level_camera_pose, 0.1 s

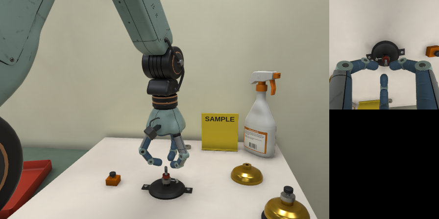R -4 293 595, 0 100 1, -62 0 78, 28, tips 0 -22 132, 19 10 132, -19 11 132. Base. Camera 362, -1 25 97, 100 4 0
R499573399500600501438500578028t500500500i500500500m500500500 B500500500

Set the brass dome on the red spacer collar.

R507569400500600501438500578032t500498500i502502501m498502500
